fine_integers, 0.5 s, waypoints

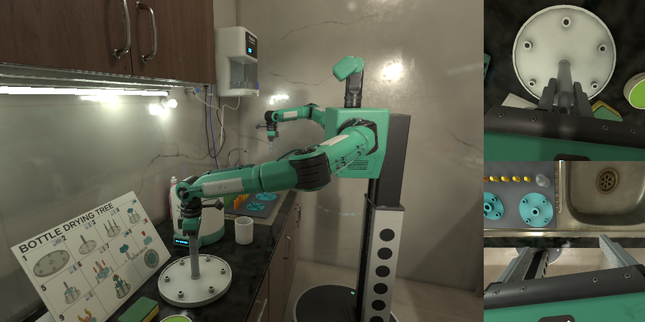R 436 -379 291, 0 0 -100, 0 -100 0, 110. L 646 528 127, 0 0 -100, -21 98 0, 27. Base. Camera 357 1268 609, 16 -96 -23, -99 -16 -2
43617,-37909,29073,-31411,-17,19,11000,64647,52826,12684,3380,-31233,31,2673,0,0,0

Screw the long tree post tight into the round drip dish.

43689,-37807,29091,-31415,-16,7,11000,64680,52914,12652,7496,-30468,82,4173,1,-2,-2
